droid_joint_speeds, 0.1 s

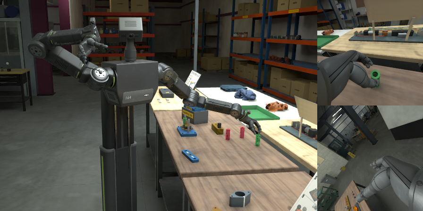R joints 43 131 0 138 -98 68 -9, 381 -365 642, 96 14 -23, 6 -95 -30, 81, tips 13 -10 103, 18 89 104, 3 90 105, -11 90 102, -24 88 86. L joints -15 50 27 66 24 -39 86, 363 746 91, 54 5 -84, 9 -100 0, 42, tips 12 -12 105, 19 -67 105, 6 -67 106, -8 -34 55, -17 -33 50. Torso joints 873. Base. Camera 1505 -901 714, -78 58 -23, 60 80 0

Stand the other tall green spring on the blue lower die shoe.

[0.00, 0.00, 0.00, 0.00, 0.00, 0.00, 0.00, 0.00, 0.000, 0.000, 0.000, 0.000, 0.000, 0.000, 0.000, 0.000, 0.000, 0.000, 0.000, 0.000, 0.000, 0.000, 0.000, 0.26, -0.06, -0.21, -0.29, -0.10, 0.17, -0.01, 0.48, 0.000, 0.000, 0.000, 0.000, 0.000, 0.000, 0.000, 0.000, 0.000, 0.000, 0.000, 0.000, 0.000, 0.000, 0.000, 0.000, 0.000, 0.000, 0.00]
